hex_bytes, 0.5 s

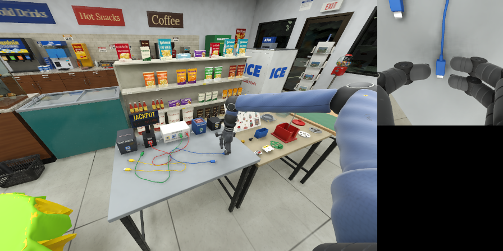R 255 648 652, 0 100 -4, 0 4 100, 26, tips 0 -25 159, 15 23 160, -15 23 160. Base. Head -14 33. Camera 686, 0 55 83, 100 0 0

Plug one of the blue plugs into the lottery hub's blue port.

7F67FE84B80580280BD818008197F38007EC7F58007F17F3800800800800800
